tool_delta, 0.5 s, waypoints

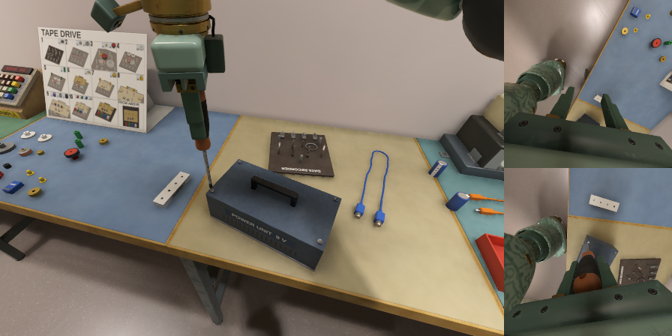R -79 172 282, -1 100 0, -9 0 100, 33. L -360 132 235, 0 100 0, 0 0 100, 50. Base. Head 0 43. Camera 1256, 0 68 73, 100 0 0

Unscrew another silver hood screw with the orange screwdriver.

R501501500500500626468 L500500500 B500500500
